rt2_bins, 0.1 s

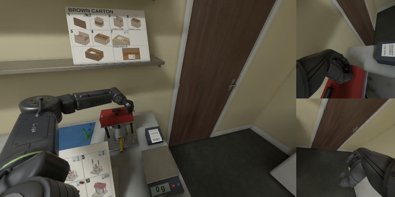R 493 -268 434, 0 0 -100, 100 0 0, 17, tips 14 19 90, 14 60 91, 5 37 63, -9 34 55, -18 33 50. L 564 450 252, -3 1 -100, -100 -6 3, 22, tips 13 -23 104, 20 -58 106, 5 -58 105, -8 -33 53, -18 -33 48. Base. Head 30 31. Camera 132 47 714, 74 43 -52, 50 -87 0

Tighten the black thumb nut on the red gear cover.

0 128 128 128 128 128 128 203 128 128 128 128 128 128 128 128 128 128 128 128 128 128 128 128 128 128 128 128 90 232 128 128 128 127 129 128 128 128 128 128 128 128 128 128 128 128 128 128 128 128
